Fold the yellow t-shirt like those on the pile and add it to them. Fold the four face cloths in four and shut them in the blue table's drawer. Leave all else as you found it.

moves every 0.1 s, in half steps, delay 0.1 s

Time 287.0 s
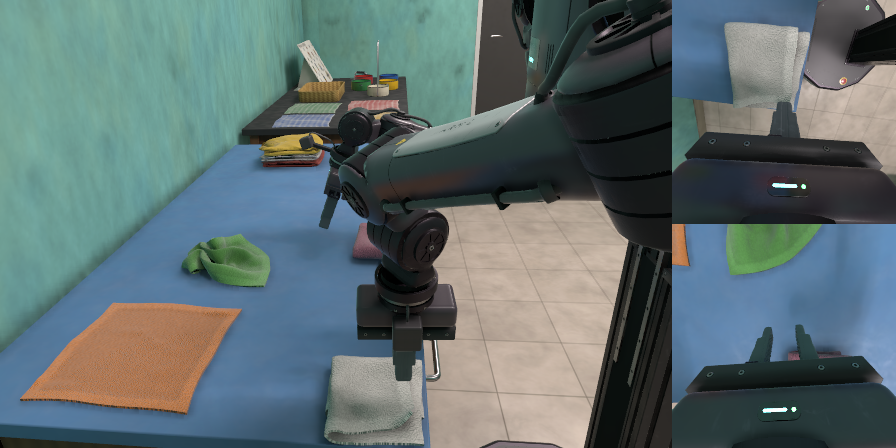C524 R490606494465594502506501600032e594574471 L517609376501599513600500494000e539511302

L477514495496500500500
L477518495494500501527
L478524494494500501500
L481528495493500499510
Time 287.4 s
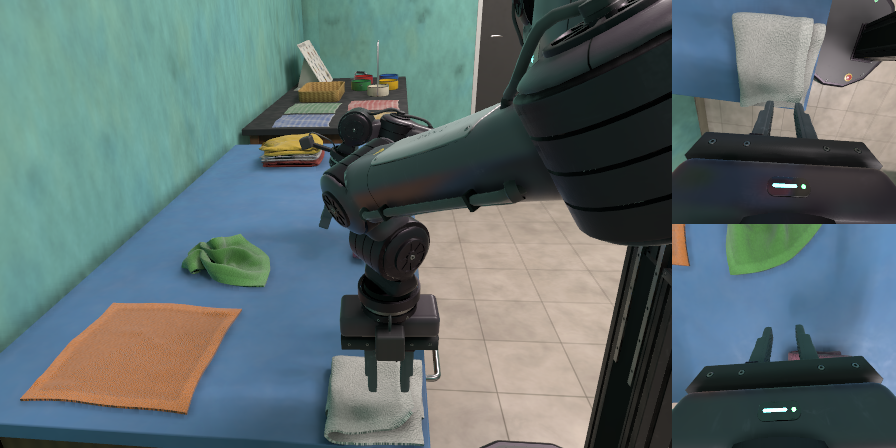C524 R490606494465594502506501600032e594574471 L512613375501600510600500494029e535512305

L485530497493502499500
L487530498494502501507
L493526499495500503500
L496522500495500503500
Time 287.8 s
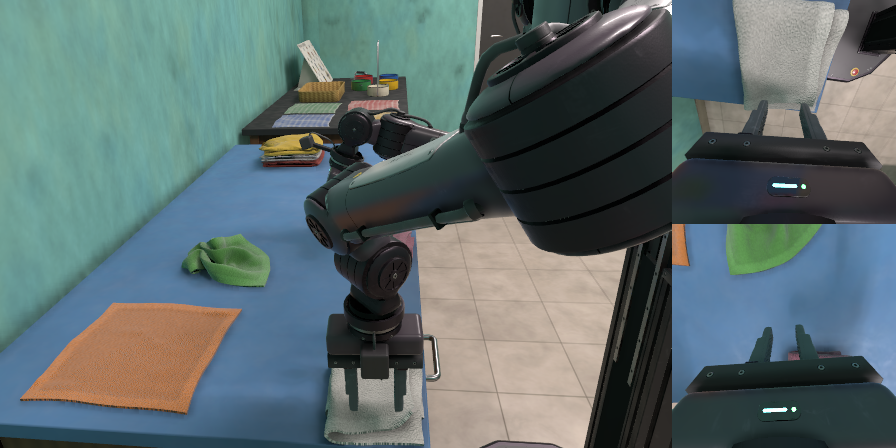C524 R490606494465594502506500600032e594574471 L508620374500600505600500494046e531515309

L500512500
hold
hold
L501500502
L501510502
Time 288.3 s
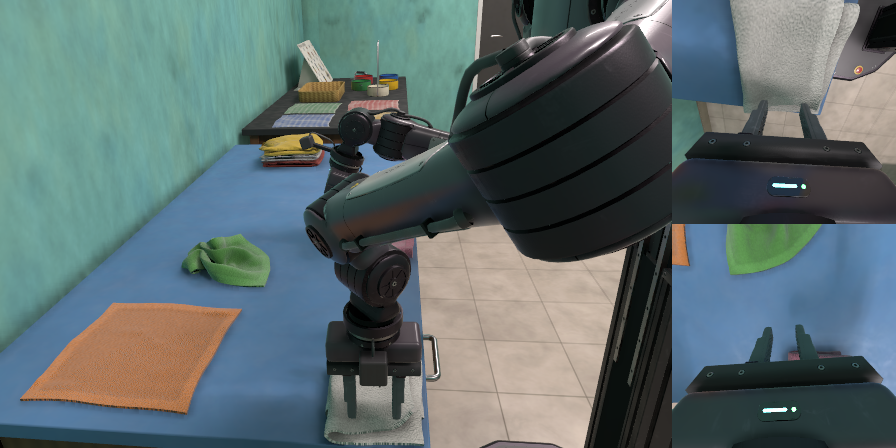C524 R490606494465594502506501600032e594574471 L508622374500600504600500493046e530516310

L503518501
L503516501
L501512502
L503506501
